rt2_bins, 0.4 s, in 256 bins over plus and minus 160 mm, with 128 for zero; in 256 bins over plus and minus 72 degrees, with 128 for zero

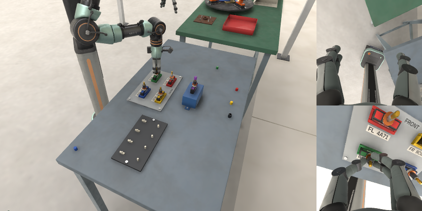R 223 -287 888, 0 0 -100, -33 -94 0, 11, tips 0 -15 144, 12 12 145, -12 15 146. L 509 258 994, 0 0 -100, 31 -95 0, 126, tips 0 75 145, 12 -74 147, -12 -74 147. Base. Camera -73 -1148 1512, 24 67 -70, 94 -34 0

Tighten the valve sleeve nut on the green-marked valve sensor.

0 126 127 128 128 128 214 224 128 126 129 128 130 128 128 129 128 128 128 128 128 128 128 0 128 128 128 128 128 128 128 128 128 128 128 128
